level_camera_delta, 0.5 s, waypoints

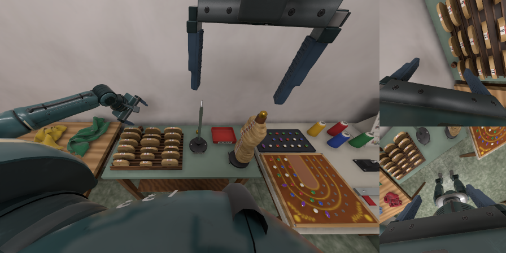R 67 92 170, 0 100 0, 95 0 -32, 110. L -265 425 500, 19 84 51, -56 52 -65, 110. Base. Head 18 46. Camera 1432, 0 72 69, 100 0 0

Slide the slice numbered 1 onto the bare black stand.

R500500500 L523528481456450497500 B500500500
